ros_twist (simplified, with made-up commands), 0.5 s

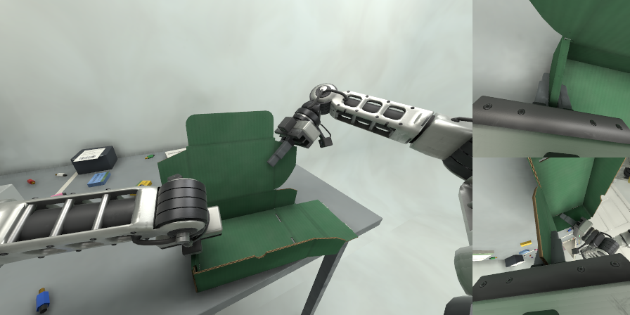R 419 -281 164, 0 71 -71, -97 18 19, 3. L 390 -54 24, 46 -7 -88, -16 -99 -1, 9. Base. Head -25 27. Camera 120 -37 359, 81 -38 -44, -42 -91 0

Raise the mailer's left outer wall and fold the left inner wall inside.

right_twist: {linear: {x: 0.002, y: -0.062, z: 0.093}, angular: {x: 0.00, y: 0.01, z: -0.01}}
right_gripper: {position: 0.026}
left_twist: {linear: {x: 0.001, y: -0.001, z: 0.026}, angular: {x: 0.00, y: 0.00, z: 0.00}}
left_gripper: {position: 0.006}
cmd_vel: {linear: {x: 0.000, y: 0.000}, angular: {z: 0.000}}
head: {pan: 0.00, tilt: 0.00}
